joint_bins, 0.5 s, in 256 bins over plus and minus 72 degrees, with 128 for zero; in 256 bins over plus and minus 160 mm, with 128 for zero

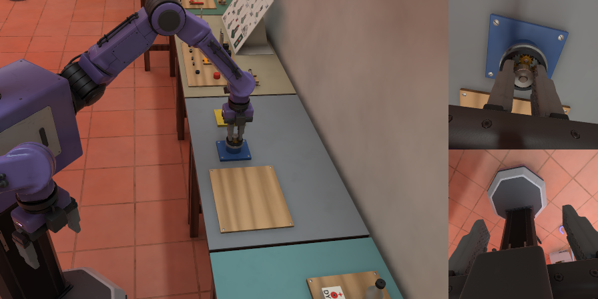R joints 144 40 61 128 101 90 -134, 342 -106 244, 0 0 -100, 0 -100 0, 94. L joints 147 34 -41 96 12 -45 -86, 356 607 64, -1 1 -100, 72 69 0, 24. Torso joints 778. Camera 863 -379 956, -36 66 -65, 84 53 7

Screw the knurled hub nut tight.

128 128 128 128 128 128 128 255 145 145 134 127 89 121 54 44 128
